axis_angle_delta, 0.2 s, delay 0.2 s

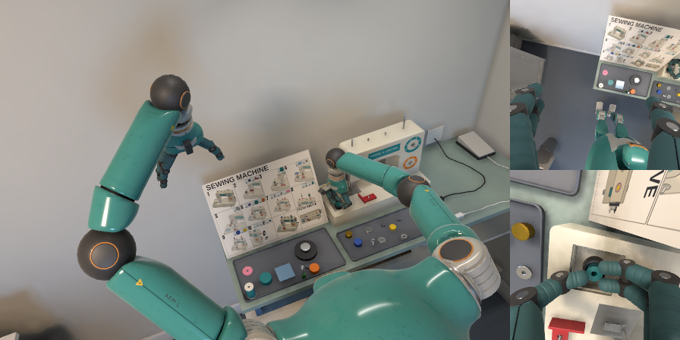R 605 -242 58, -2 -1 -100, 97 26 -2, 11, tips 0 -16 130, 12 12 131, -12 11 131. L 423 230 602, 27 6 -96, 14 -99 -2, 126, tips 0 75 145, 12 -74 147, -12 -74 147. Base. Camera -270 200 1136, 75 -13 -65, -31 -94 -17

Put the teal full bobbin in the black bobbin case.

right position: 0.0 0.1 -0.2; gripper: 0.0; thumb: 0.0 0.6 -0.3; index: 0.0 -0.4 -0.2; middle: 0.0 -0.5 -0.2
left position: 0.0 0.0 0.0
base: 0.0 0.0 0.0
